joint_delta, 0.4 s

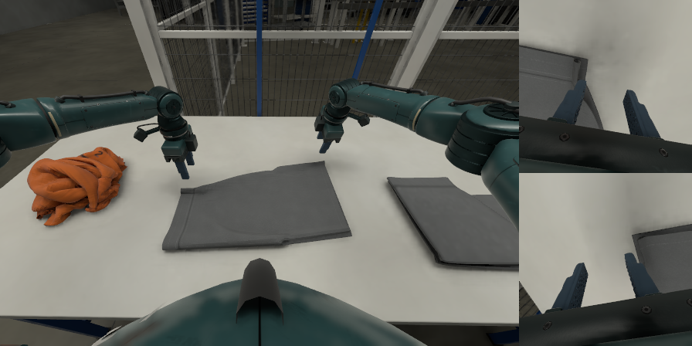R joints 89 22 -102 49 90 -65 -61, 677 -215 871, 28 1 -96, -96 1 -28, 51. L joints 92 35 -105 76 95 -78 -51, 551 218 869, -1 0 -100, 100 -1 -1, 51. Torso joints 359. Base. Head 0 45. Camera 111 0 1290, 71 0 -71, 0 -100 0

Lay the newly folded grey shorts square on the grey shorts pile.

R508492508511506474436500 L510504502553496495626500
